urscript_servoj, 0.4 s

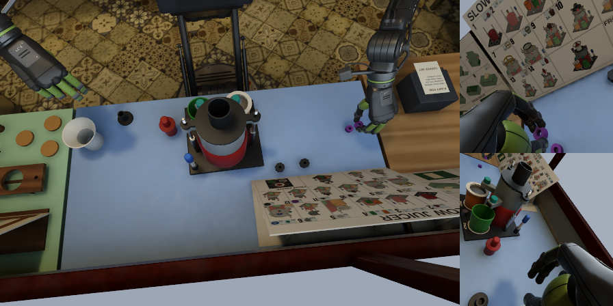R joints 131 94 -109 122 106 -73 -10, 360 -339 1013, 1 1 -100, 76 64 1, 21, tips 15 29 124, 24 65 125, 6 65 125, -10 40 66, -21 39 59. L joints 105 78 -119 109 56 -51 58, 483 404 854, 1 0 -100, -98 -21 -1, 12, tips 16 -33 124, 24 -59 125, 6 -61 125, -10 -41 57, -21 -41 52. Torso joints 353. Base. Camera 722 1 1513, -29 2 -96, 13 99 -2
servoj([2.2936, 1.6443, -1.9035, 2.1231, 1.8551, -1.2816, -0.1786]) # right
rq_move(200) # right
set_thumb([0.015, 0.029, 0.124]) # right
set_index([0.024, 0.065, 0.125]) # right
set_middle([0.006, 0.065, 0.125]) # right
set_ring([-0.010, 0.040, 0.066]) # right
set_little([-0.021, 0.039, 0.059]) # right
servoj([1.8339, 1.3593, -2.0786, 1.9109, 0.9769, -0.8907, 1.0206]) # left
rq_move(224) # left
set_thumb([0.016, -0.033, 0.124]) # left
set_index([0.024, -0.059, 0.125]) # left
set_middle([0.006, -0.061, 0.125]) # left
set_ring([-0.010, -0.041, 0.057]) # left
set_little([-0.021, -0.041, 0.052]) # left
set_torso([0.353])
set_base([0.000, 0.000, 0.0000])

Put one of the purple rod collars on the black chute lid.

rq_move(199) # right
set_index([0.024, 0.065, 0.126]) # right
set_middle([0.006, 0.064, 0.126]) # right
servoj([1.9151, 1.2625, -1.9656, 2.0390, 1.0930, -1.0695, 1.0236]) # left
rq_move(255) # left
set_thumb([0.016, -0.049, 0.119]) # left
set_index([0.022, -0.052, 0.122]) # left
set_middle([0.006, -0.051, 0.121]) # left
set_ring([-0.010, -0.042, 0.056]) # left
set_base([0.000, 0.000, 0.0002])
